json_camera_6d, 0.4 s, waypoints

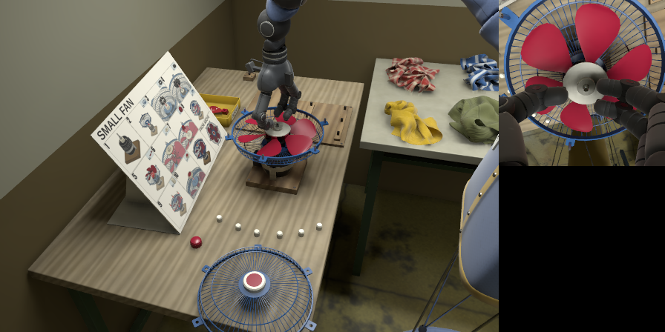R 72 -120 1115, 6 78 62, 63 -51 59, 33, tips 0 -29 159, 15 27 160, -15 27 160. Base. Camera 782, -4 -78 -62
{"arm": {"position": [0.072, -0.120, 1.115], "rotation": [-0.777, -0.355, 0.520, 0.628, -0.511, 0.587], "gripper": 0.033, "thumb": [0.000, -0.029, 0.159], "index": [0.015, 0.027, 0.160], "middle": [-0.015, 0.027, 0.160]}, "base": [0.000, 0.000, 0.000]}

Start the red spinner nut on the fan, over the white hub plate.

{"arm": {"position": [-0.026, -0.054, 1.016], "rotation": [-0.866, -0.279, 0.415, 0.498, -0.564, 0.659], "gripper": 0.034, "thumb": [0.000, -0.030, 0.159], "index": [0.015, 0.028, 0.160], "middle": [-0.015, 0.028, 0.160]}, "base": [0.000, 0.000, -0.001]}
